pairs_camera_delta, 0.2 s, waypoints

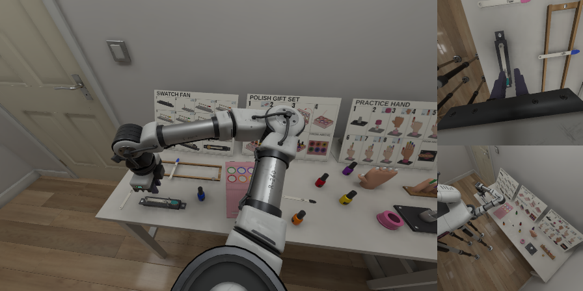R -217 144 506, -5 69 72, 1 -72 69, 18. Base. Camera 545, 0 -74 -67

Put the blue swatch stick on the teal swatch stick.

position x=+0 y=-25 z=+6 rotation rx=+7.0 ry=-9.4 rz=-4.5 grip=+3 | base forward=+0 left=+0 turn_left=+0.0
